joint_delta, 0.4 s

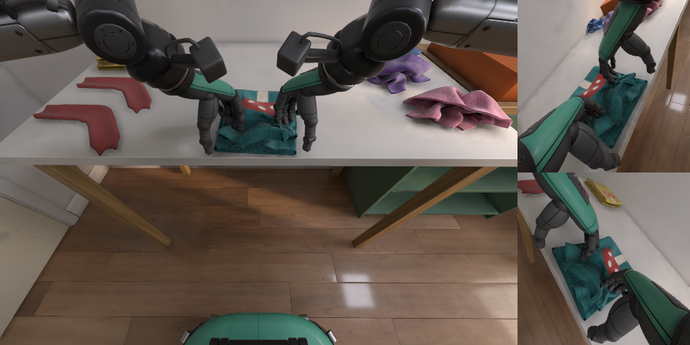R joints 125 49 -93 118 81 -68 46, 534 -71 831, -11 -1 -99, 89 45 -10, 76, tips 15 1 124, 21 93 125, 4 93 125, -12 93 122, -27 91 108. L joints 124 51 -93 119 83 -65 40, 526 69 830, -11 -1 -99, -84 54 8, 76, tips 15 -1 124, 21 -92 125, 4 -93 125, -13 -93 122, -27 -94 107. Torso joints 80. Base. Head 0 32. Camera 246 0 1085, 59 0 -81, 0 -100 0

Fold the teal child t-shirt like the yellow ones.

R500499500499501500499499t500500500i499499500m500499500r500500500l499503499 L500499500499501500499501t500500500i500500501m500500500r500501500l500500500 B483500499
